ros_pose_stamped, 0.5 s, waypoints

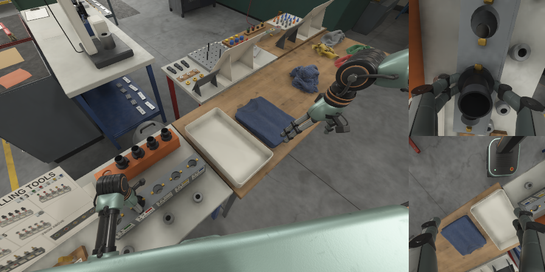R 394 -395 421, 0 0 -100, 0 100 0, 126, tips 0 -75 146, 12 74 147, -12 74 147. L 349 246 112, 1 1 -100, -81 -59 -1, 54, tips 0 35 145, 12 -36 146, -12 -35 146. Base. Camera 125 -12 875, 56 -9 -82, -16 -99 0
right_pose: {position: {x: 0.3942, y: -0.3948, z: 0.4207}, orientation: {x: 0.000, y: -1.000, z: -0.001, w: 0.001}}
right_gripper: {position: 0.1261}
right_thumb: {thumb_x: 0.0000, thumb_y: -0.0749, thumb_z: 0.1456}
right_index: {index_x: 0.0115, index_y: 0.0736, index_z: 0.1467}
right_middle: {middle_x: -0.0115, middle_y: 0.0736, middle_z: 0.1467}
left_pose: {position: {x: 0.3488, y: 0.2457, z: 0.1121}, orientation: {x: -0.892, y: 0.453, z: -0.005, w: 0.005}}
left_gripper: {position: 0.0538}
left_thumb: {thumb_x: 0.0000, thumb_y: 0.0354, thumb_z: 0.1450}
left_index: {index_x: 0.0115, index_y: -0.0356, index_z: 0.1464}
left_middle: {middle_x: -0.0115, middle_y: -0.0355, middle_z: 0.1464}
base: {forward: 0.0000, left: 0.0000, turn_left: 0.000}

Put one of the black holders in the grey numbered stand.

right_pose: {position: {x: 0.3935, y: -0.3957, z: 0.4206}, orientation: {x: 0.000, y: -1.000, z: -0.001, w: 0.000}}
left_pose: {position: {x: 0.3487, y: 0.2453, z: 0.1098}, orientation: {x: -0.892, y: 0.453, z: -0.005, w: 0.006}}
left_gripper: {position: 0.0628}
left_thumb: {thumb_x: 0.0000, thumb_y: 0.0406, thumb_z: 0.1450}
left_index: {index_x: 0.0115, index_y: -0.0408, index_z: 0.1465}
left_middle: {middle_x: -0.0115, middle_y: -0.0407, middle_z: 0.1465}
